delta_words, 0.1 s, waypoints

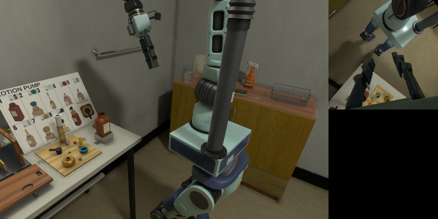R -41 208 836, 35 91 -21, 34 -33 -88, 51. Camera 622, 2 45 89, 100 -4 0

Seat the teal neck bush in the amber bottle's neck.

R left 2 down 7 tipaway 1 ccw 4
